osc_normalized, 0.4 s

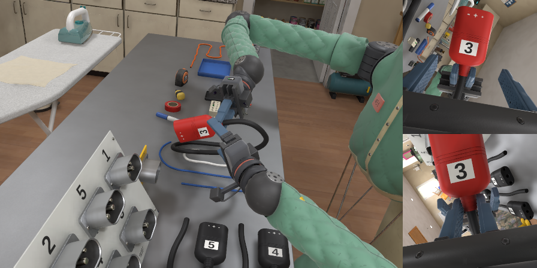R 655 147 204, 40 83 -40, -36 -26 -90, 21. L 664 202 193, 42 -91 4, 36 21 91, 92. Camera 769 970 652, -7 -86 -50, -100 3 9

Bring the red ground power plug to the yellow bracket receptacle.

[-0.001, -0.029, 0.028, 0.059, -0.003, -0.003, 0.99, 0.011, -0.021, -0.009, 0.000, 0.000, 0.000, -0.67]
